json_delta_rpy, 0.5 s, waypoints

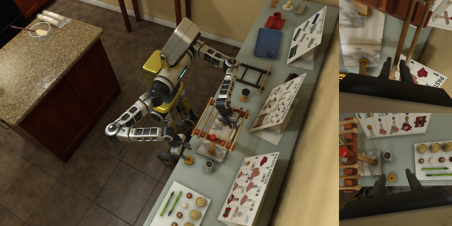R 338 -389 262, 45 8 -89, 17 -98 0, 55. L 492 -104 229, 41 1 -91, 91 3 41, 23. Base. Camera 633 -856 1572, -33 42 -84, 87 49 -10

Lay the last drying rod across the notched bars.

{"right": {"position": {"x": 0.0, "y": 0.0, "z": 0.1}}, "left": {"position": {"x": -6.3, "y": 10.7, "z": 53.3}, "rotation": {"roll": 0.2, "pitch": 1.5, "yaw": -5.4}}}
